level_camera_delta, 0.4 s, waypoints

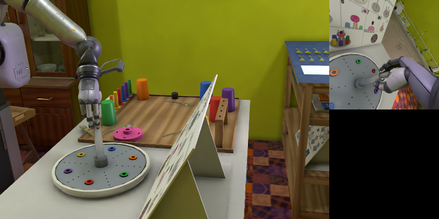R -201 379 898, 0 100 0, 4 0 -100, 28, tips 13 19 104, 20 60 106, 5 60 105, -8 34 52. Base. Camera 1336, -2 37 93, 100 4 0

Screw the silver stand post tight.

R500500502500389500501t500499500i500501500m500500500r500499503 B500500500
